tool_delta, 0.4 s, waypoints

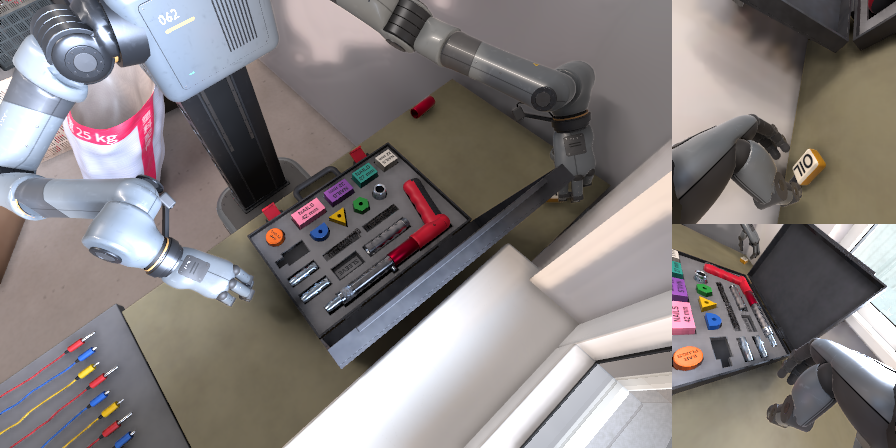R -245 638 203, 0 100 -1, 95 0 -32, 40, tips 17 18 124, 26 75 125, 6 75 124, -13 40 66. L 459 700 440, 37 93 -2, 5 0 100, 46, tips 17 -16 124, 26 -78 124, 6 -78 124, -13 -40 67. Base. Camera 758, -6 89 45, 100 7 0

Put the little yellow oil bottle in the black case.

R500500500500500500501t500500500i500500500m500500500r500500500 L515499527500500500490t500495500i500505500m500505500r500500500 B500500500
